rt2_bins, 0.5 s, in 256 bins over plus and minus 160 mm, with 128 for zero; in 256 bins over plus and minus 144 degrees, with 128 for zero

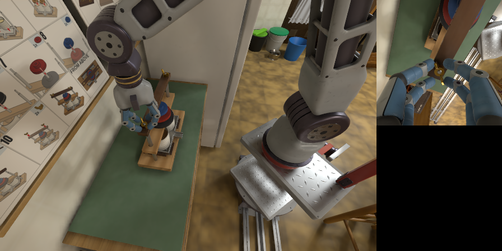R 692 -249 292, 0 0 -100, -97 25 0, 14, tips 18 -15 147, 18 15 147, -18 15 147, -18 -15 146. Base. Camera 742 97 688, -31 -53 -79, -86 51 0

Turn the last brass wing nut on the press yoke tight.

0 128 128 128 128 128 127 231 128 128 128 128 128 128 128 127 128 128 128 128 128 128 128
